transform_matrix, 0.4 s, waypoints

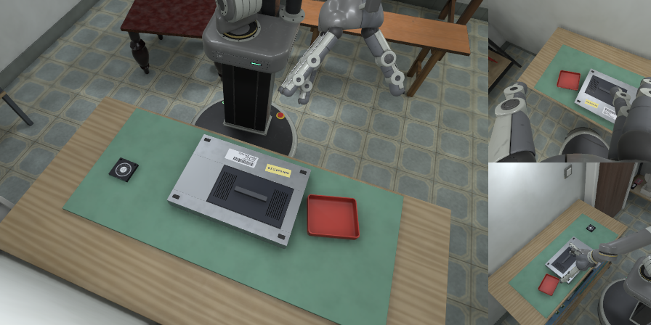R 460 351 349, 63 28 -72, 35 -93 -6, 152, tips 0 -93 176, 30 124 158, 0 90 178, -30 124 158. Camera 932 271 793, -49 -14 -86, -29 96 1
matrix: 0.695 0.350 0.627 0.460 0.214 -0.934 0.285 0.351 0.686 -0.064 -0.725 0.349; gripper: 0.152; thumb: 0.000 -0.093 0.176; index: 0.030 0.124 0.158; middle: 0.000 0.090 0.178; ring: -0.030 0.124 0.158

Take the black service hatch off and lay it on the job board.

matrix: 0.719 0.371 0.587 0.467 0.215 -0.923 0.320 0.343 0.661 -0.104 -0.744 0.335; gripper: 0.139; thumb: 0.000 -0.081 0.176; index: 0.030 0.125 0.157; middle: 0.000 0.078 0.178; ring: -0.030 0.125 0.157
